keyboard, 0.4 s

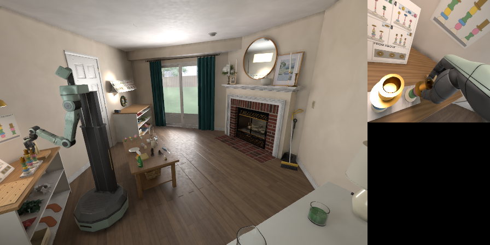R -1652 682 1480, 0 100 2, -97 -1 24, 16, tips 19 31 149, 21 79 150, 8 53 84, -14 50 75. Base. Camera 853, -1 29 96, 100 4 0

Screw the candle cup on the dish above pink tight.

> x4 thumb -18 6 0 index 17 -6 0
